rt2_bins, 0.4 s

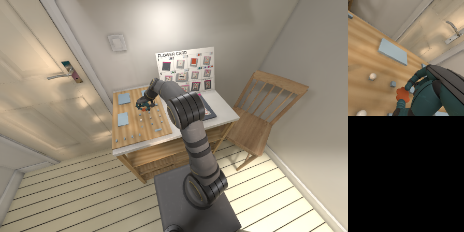R 545 161 44, 0 0 -100, 50 87 0, 12, tips 14 21 91, 15 54 92, 6 37 54. Base. Head -18 50. Camera 13 135 579, 61 -20 -77, -31 -95 0

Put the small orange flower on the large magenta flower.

0 127 56 128 128 128 130 255 128 128 128 128 128 128 128 128 128 128 128 128 128 128
